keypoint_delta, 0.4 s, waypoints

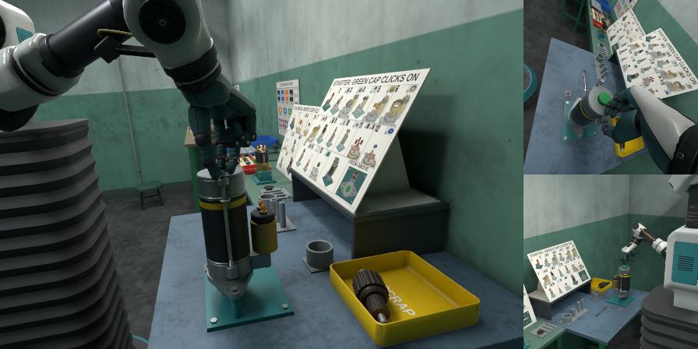R -69 107 465, 1 100 0, 35 0 94, 17, tips 15 31 124, 24 63 125, 6 63 125, -10 40 66, -22 39 59. Base. Camera 361, -2 25 97, 100 7 0

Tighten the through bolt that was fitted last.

R501503502508500494488500507t500499500i500499500m500500500r500500500l500500500 B500500500
